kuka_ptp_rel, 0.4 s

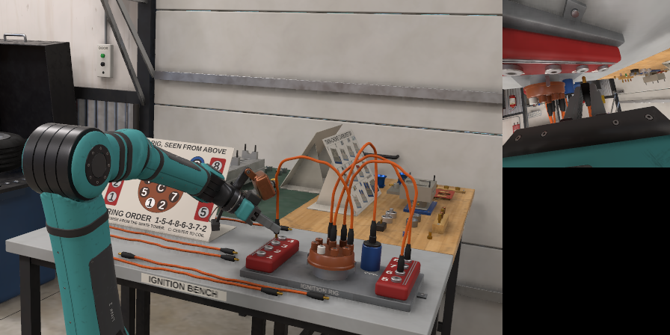R joints -7 -19 128 -64 53 90, 564 -103 103, 54 -66 -53, 78 63 0, 15. Base. Camera -795 -722 539, 87 45 -18, 46 -88 5

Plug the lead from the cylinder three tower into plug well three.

PTP_REL {A1 0.10, A2 0.24, A3 0.82, A4 -0.73, A5 -0.55, A6 1.15}
GRIP(0.0)
